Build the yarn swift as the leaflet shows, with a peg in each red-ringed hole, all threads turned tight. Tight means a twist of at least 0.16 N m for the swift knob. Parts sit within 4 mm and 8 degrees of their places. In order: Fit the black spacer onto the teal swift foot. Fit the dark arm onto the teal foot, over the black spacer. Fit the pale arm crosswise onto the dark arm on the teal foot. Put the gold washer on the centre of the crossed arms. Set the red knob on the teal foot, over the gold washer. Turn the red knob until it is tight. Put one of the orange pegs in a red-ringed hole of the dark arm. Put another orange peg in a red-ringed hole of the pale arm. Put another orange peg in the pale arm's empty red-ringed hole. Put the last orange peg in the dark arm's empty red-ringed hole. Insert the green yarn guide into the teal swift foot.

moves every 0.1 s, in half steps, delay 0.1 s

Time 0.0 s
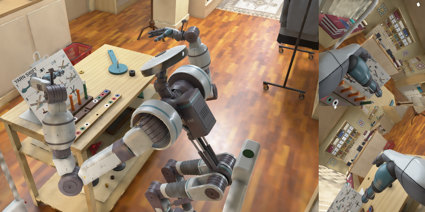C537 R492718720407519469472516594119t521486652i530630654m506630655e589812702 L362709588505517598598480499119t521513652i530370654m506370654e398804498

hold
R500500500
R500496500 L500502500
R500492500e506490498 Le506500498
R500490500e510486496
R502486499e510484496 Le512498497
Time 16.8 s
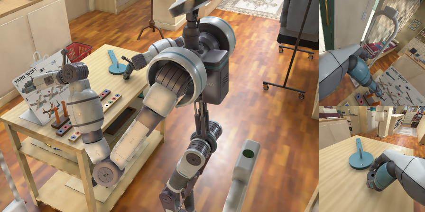C537 R445785716451587509519500598034t522532653i530586654m506588654e571709718 L367700557460557572583490555119t521514652i530370654m506370654e449761477

R490428521e500464512
R479418537500502500500e496464512
R469418553e490468511
R460426568500498500500
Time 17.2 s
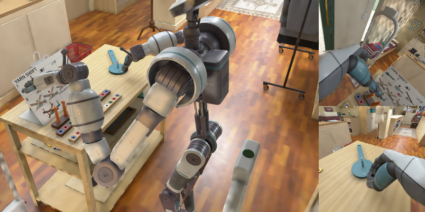C537 R441769723452587510520500598034t522532653i530586654m506588654e570702720 L367700557460557572583490555119t521514652i530370654m506370654e449761477

R456434576500492500500
R453452582500480500500
R453468582500472500500
R462492571500468500500
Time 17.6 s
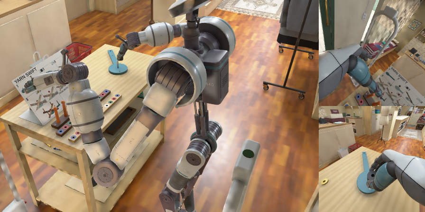C537 R431759739451587504508501600034t522532653i530586654m506588654e569698721 L367700557460557572583490555119t521514652i530370654m506370654e449761477

R470506554501472502500e507486503
R484522531501480502500
R494526513501490502500
R503524501
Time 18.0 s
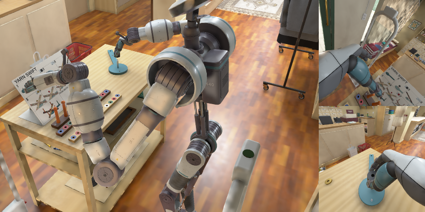C537 R427761746451587497494501600034t522532653i530586654m506588654e569696722 L367700557460557572583490555119t521514652i530370654m506370654e449761477

R502510499
R500500500501500502500
hold
R501502497
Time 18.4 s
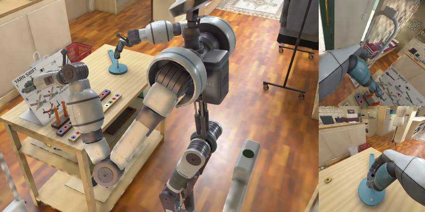C537 R427763746451587496493500600034t522532653i530586654m506588654e570697721 L367700557460557572583490555119t521514652i530370654m506370654e449761477

R498508494
R499514491502500499500
R497520492
R500522496
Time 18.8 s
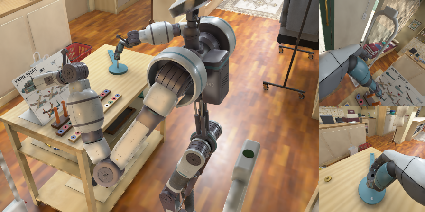C537 R427765745451587497493500600034t522532653i530586654m506588654e569698721 L367700557460557572583490555119t521514652i530370654m506370654e449761477

R499522498
R500518500
R500514500
R500512500
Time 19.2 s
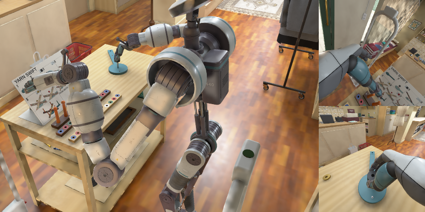C537 R427769745451587497493499600034t522532653i530586654m506588654e569700721 L367700557460557572583490555119t521514652i530370654m506370654e449761477

hold
R502510499
hold
hold
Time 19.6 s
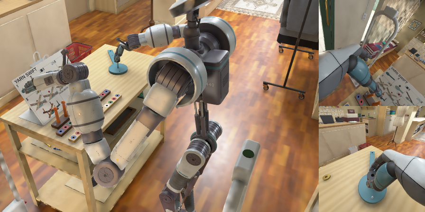C537 R427769745451587497493499600034t523532653i530586654m506587654e569700721 L367700557460557572583489555119t521514652i530370654m506370654e449761477

R500508500
R498506501
Rt500530490
R499506498
R501506497
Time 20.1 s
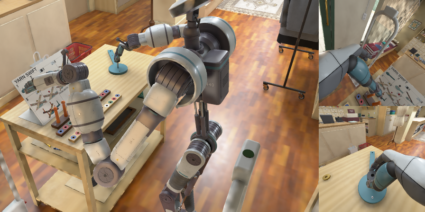C537 R427769745451587497493499600034t523532653i530586654m506587654e568700721 L367700557460557572583489555119t521514652i530370654m506370654e449761477

hold
R502506499
hold
R503506501
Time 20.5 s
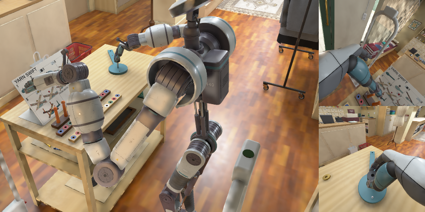C537 R427769745451587497493499600034t523532653i530586654m506587654e569700721 L367700557460557572583489555119t521514652i530370654m506370654e449761477

hold
R501506502
R497502502
hold
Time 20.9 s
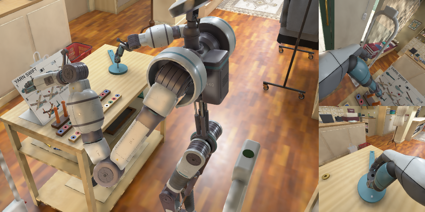C537 R427771745451587497493499600034t522532653i530585654m506588654e569701721 L367700557460557572583489555119t521514652i530370654m506370654e449761477

R497498499
hold
R499500498
hold
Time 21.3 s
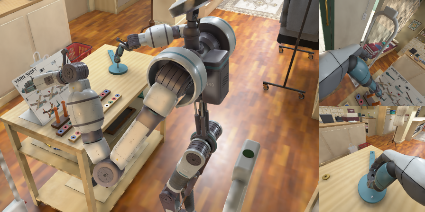C537 R427770745451587497493500600034t521532653i530585654m506588654e569701721 L367700557460557572583490555119t521514652i530370654m506370654e449761477

hold
R500518500
R500534500e493508497
R500546500e491512496
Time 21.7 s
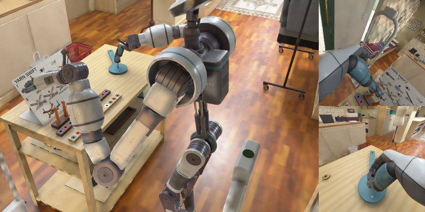C537 R427771745451587497493499600034t521532653i530585654m506588654e568701720 L367700557460557572583490555119t521514652i530370654m506370654e449761477

R498544501t504531491e492514495
R502542499
R500536500
R500524500
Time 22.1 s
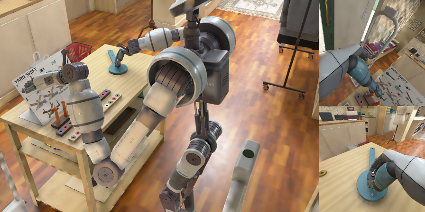C537 R427780745451587497493500600034t521531653i530585654m506588654e567704720 L367700557460557572583490555119t521514652i530370654m506370654e449761477

R500518500
R500510500
hold
hold
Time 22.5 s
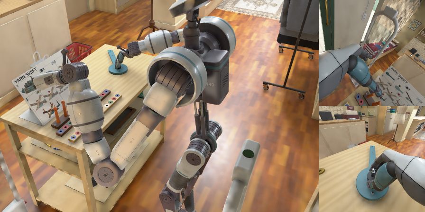C537 R427784745451587497493500600034t521531653i530585654m506587654e566705719 L367700557460557572583490555119t521514652i530370654m506370654e449761477

Rt503524493i499484496m500491498
Rt501508498i500495499m500497499
Rt500499500i500501500m500501500
hold
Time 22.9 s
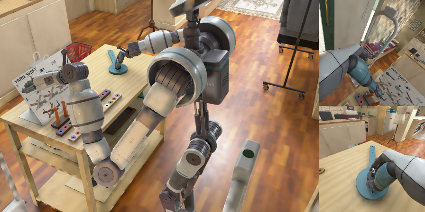C537 R427784745451587497493499600038t522530653i530587655m506589654e566705719 L367700557460557572583490555119t521514652i530370654m506370654e449761477

Rm500501500
Rt500499500i500501500m500501500
Rt500497500i500502500m500503500
Rt500492500i500507500m500507500
Rt500490500i500509500m500510500
Rt500493500i500506500m500506500
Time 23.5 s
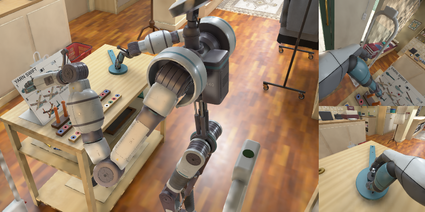C537 R427784745451587497493499600052t522522653i530594655m506596654e566705719 L367700557460557572583490555119t521514652i530370654m506370654e449761477

Rm500501500
hold
Rm500498500
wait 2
Rt500501500
R500496500
R500482500
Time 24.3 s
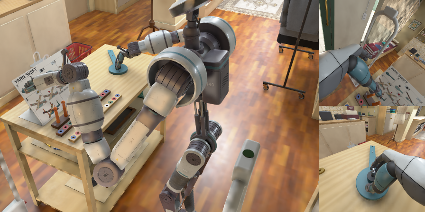C537 R427784745451587497493499600056t522519653i530596655m506597654e566705719 L367700557460557572583490555119t521514652i530370654m506370654e449761477

R500464500
R500450500
R500444500e505474508
R499440498501498497500e506470510
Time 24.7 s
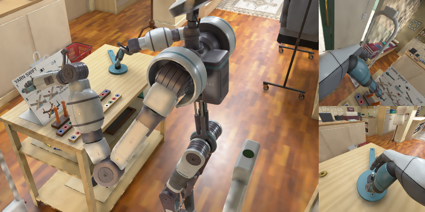C537 R427775745451587497493499600056t522520653i530596655m506597654e568702720 L367700557460557572583490555119t521514652i530370654m506370654e449761477

R499438498501494497500e508470509
R495440484500482493500
R491440470501472487500
R485452446502466485500
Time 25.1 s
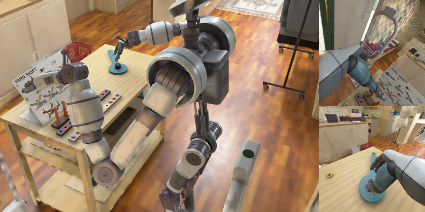C537 R426762741456589493483499598056t522520653i530596655m506597654e569696722 L367700557460557572583490555119t521514652i530370654m506370654e449761477

R481468425503466486500
R479486407503466486500e481490503
R476496399503466486500e472494501
R475506393504468488500e467502500
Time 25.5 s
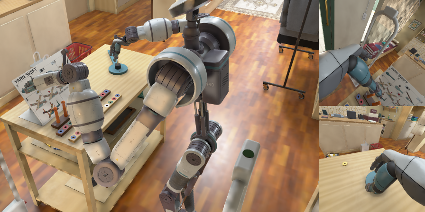C537 R423758726466593487462499593056t522520653i530596655m506597654e567694722 L367700557460557572583490555119t521514652i530370654m506370654e449761477

R476512392505468490500e463510497
R479520392505470490500e462514496
R477518394505470490500e458514493
R476522392506470491500e452516492
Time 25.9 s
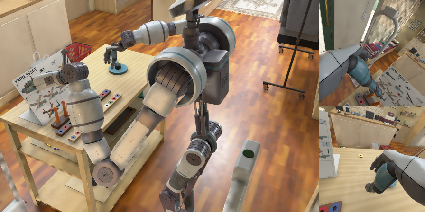C537 R419761704476596485443499582056t522520653i530596655m506597654e560695722 L367700557460557572583490555119t521514652i530370654m506370654e449761477

R476526392506470491500e449518490
R477528394506470491500e448518488
R476524395505470492500e446518487
R479530395507468493500e443520484
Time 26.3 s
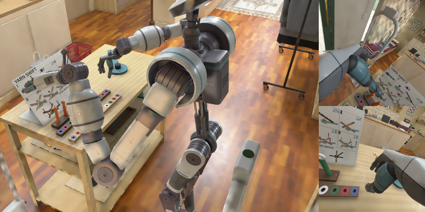C537 R415766682485598486427499568056t522520653i530596655m506597654e550699720 L367700557460557572583490555119t521514652i530370654m506370654e449761477

R480536397507468493500e442522483
R480532409508470495500e445518480
R482534424507474496500e452518481
R489536450505482497500
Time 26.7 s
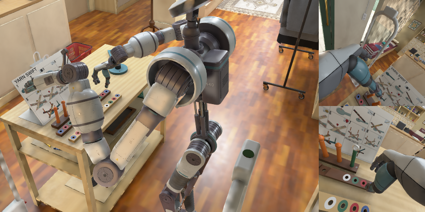C537 R411773663493599489414499551056t522520653i530596655m506597654e538703716 L367700557460557572583490555119t521514652i530370654m506370654e449761477

R497534476502490496500
R498518494
R500506500500498500500
hold
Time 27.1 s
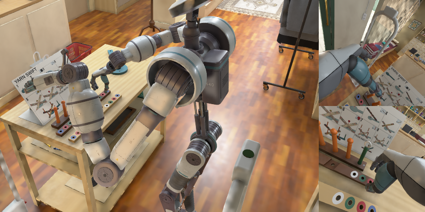C537 R410778658496599491410500545056t522520653i530596655m506597654e533706714 L367700557460557572583490555119t521514652i530370654m506370654e449761477

hold
R501518497
R500536496
R500548493
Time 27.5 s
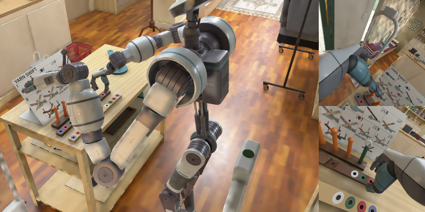C537 R410780658495599491410500544056t522520653i530596655m506597654e533706714 L367700557460557572583490555119t521514652i530370654m506370654e449761477

R498544494
R500536496e496514493
R500526496498500501500e498508497
R499510498
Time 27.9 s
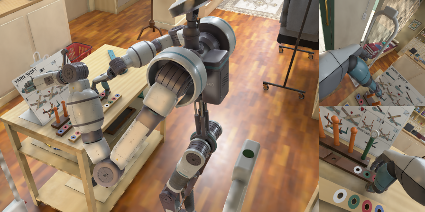C537 R410789656496599490410500544056t522520653i530596655m506597654e533711712 L367700557460557572583489555119t521514652i530370654m506370654e449761477

hold
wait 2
Rt500502500i500498500m500499500
Rt500505500i500495500m500495500
Rt500508500i500492500m500492500
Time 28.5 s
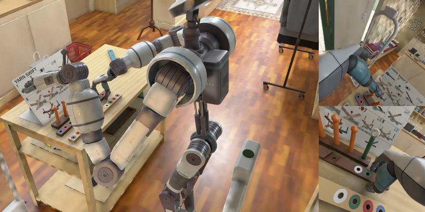C537 R410790656495599490410500544052t522522653i530594655m506595654e533711712 L367700557460557572583490555119t521514652i530370654m506370654e449761477

Rt500510500i500490500m500490500
Rt500511500i500489500m500489500
Rt500501499i499499499m500501500
Rt501511497i499493498m500500499
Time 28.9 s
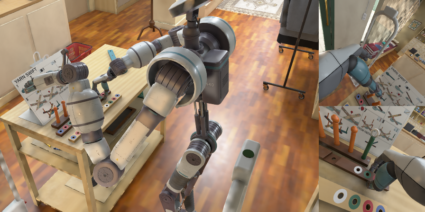C537 R410789656495599490410500544036t522529654i530586655m506586655e533711712 L367700557460557572583490555119t521514652i530370654m506370654e449761477

Rt502524493i499486496m501496498
R499500503t502529491i500482495m501492497
R508500516i500481495
R518500536t503529491i500478494m500489497
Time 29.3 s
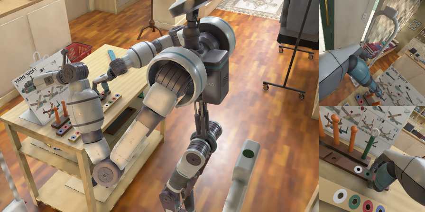C537 R410790657495599490410500544034t522532652i530586654m506587654e533711712 L367700557460557572583490555119t521514652i530370654m506370654e449761477

R528498556
R533498567e550476523
R535498570e552472522
R534500564e547476518
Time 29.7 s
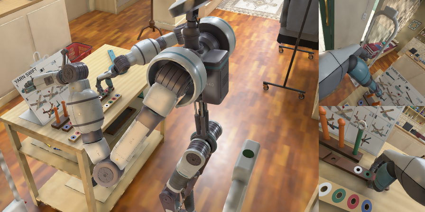C537 R417790670495599490410500544034t522531653i530585654m506586654e543707716 L367700557460557572583490555119t521514652i530370654m506370654e449761477

R527498554
R522500543
R516498533
R512498526
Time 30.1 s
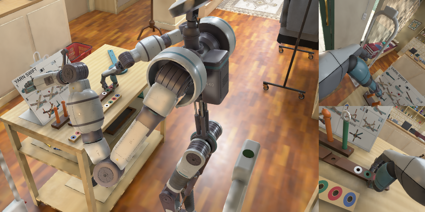C537 R421789678495599490410500544034t522531653i530585654m506586654e549705718 L367700557460557572583489555119t521514652i530370654m506370654e449761477

R507500515
hold
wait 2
Rt501515497i500489498m500495499
Rt501500500i500499500m500499500
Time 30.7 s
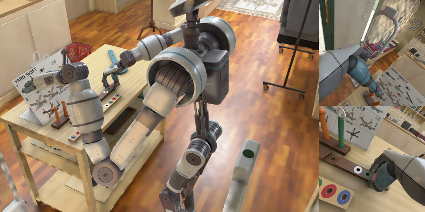C537 R422789681495599490410500544034t522531653i530585655m506586654e552704719 L367700557460557572583490555119t521514652i530370654m506370654e449761477

Rt500499500i500501500m500501500
hold
Rt500501500i500501500m500501500
Rt500500499i500501500m500501500
Rt500496500i500505500m500505500
Rt500491500i500509500m500509500
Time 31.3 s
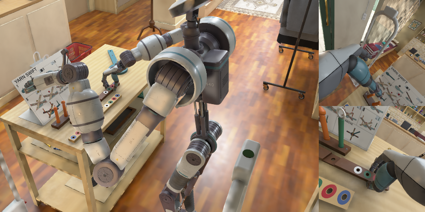C537 R422789681495599490410500544039t522528653i530588655m506588654e552704719 L367700557460557572583490555119t521514652i530370654m506370654e449761477

Rt500491501
Rt500495500m500504500
hold
Ri499500500
hold
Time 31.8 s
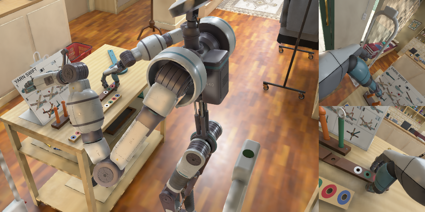C537 R422789681495599490410500544056t521520653i530596655m506596654e552704719 L367700557460557572583490555119t521514652i530370654m506370654e449761477

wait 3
R499500498
hold
R495500489
R487500473
R477500453e463512490
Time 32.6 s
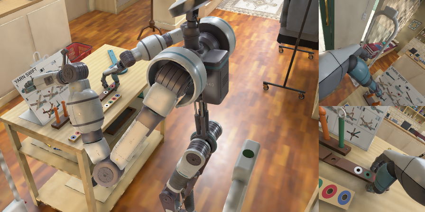C537 R422789680495599490410500545056t521520653i529596655m506596654e551704719 L367700557460557572583490555119t521514652i530370654m506370654e449761477

R466500436e448516486
R465500430e444518483
R465502430500498500500
R471502440
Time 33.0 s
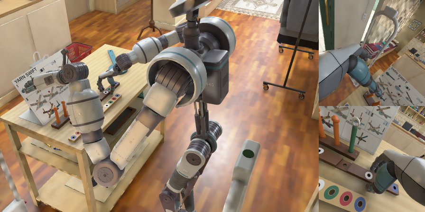C537 R416789669495599490410500545056t522520653i529596655m506596654e542707716 L367700557460557572583490555119t521514652i530370654m506370654e449761477

R477500453
R485500465
R488500474
R492500484
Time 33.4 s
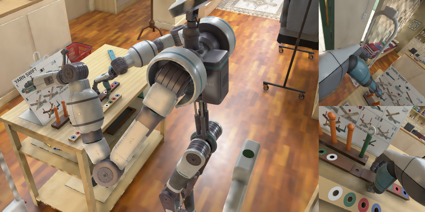C537 R411790658495599490410500544056t522520653i529596655m506596654e534711712 L367700557460557572583490555119t521514652i530370654m506370654e449761477

hold
hold
hold
Rt500501500i500498500m500498500
Rt500505500i500494500m500495500
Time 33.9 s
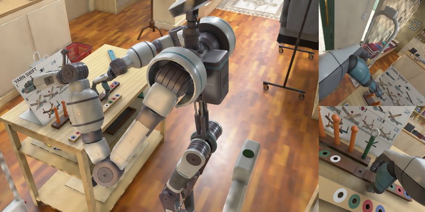C537 R410790656495599490410500544056t522520653i529596655m506596654e533712712 L367700557460557572583490555119t521514652i530370654m506370654e449761477

Rt500508500i500491500m500492500
Rt500511500i500490500m500490500
Rt500510500m500489500
Rt500508500i500498500m500495500
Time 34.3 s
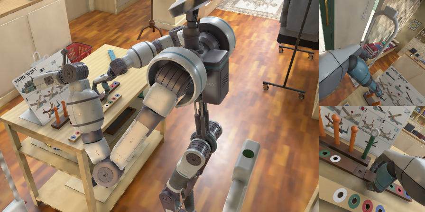C537 R410790656495599490410500544038t522529653i529587655m506587655e533712712 L367700557460557572583490555119t521514652i530370654m506370654e449761477

Rt500503499i500495499m500499499
Rt501515496i500487497m500496498
Rt502527492i500480494m500491496
Rt503530491i500479493m500490496
R500496500t503531490i500477493m501488496
R500482500
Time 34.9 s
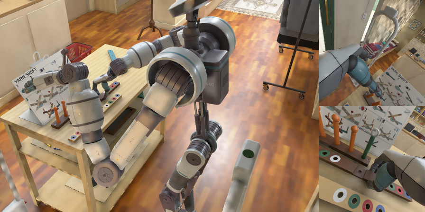C537 R410790656495599490410500544034t522530653i530584654m506585654e533712712 L367700557460557572583490555119t521514652i530370654m506370654e449761477

R500464500e498478508
R502446506m500489497e503466512
R505434516500498500500
R514428541
